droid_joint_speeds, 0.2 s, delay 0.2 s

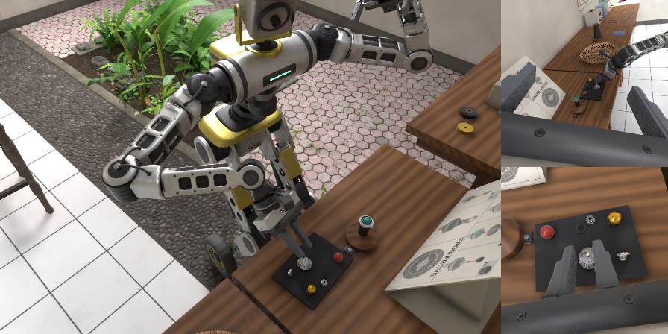R joints 59 70 -62 127 -132 62 49, 485 -243 70, 70 15 -69, 21 -98 0, 20. L joints 74 46 8 131 -72 89 3, 278 158 428, 48 -85 -19, -83 -38 -41, 110. Torso joints 313. Base. Camera 815 -620 835, -57 41 -71, 61 80 -2

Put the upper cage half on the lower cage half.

[-0.05, -0.02, -0.07, -0.06, -0.11, -0.09, 0.03, 0.81, 0.00, 0.00, 0.00, 0.00, 0.00, 0.00, 0.00, 0.00, 0.000, 0.000, 0.000, 0.00]
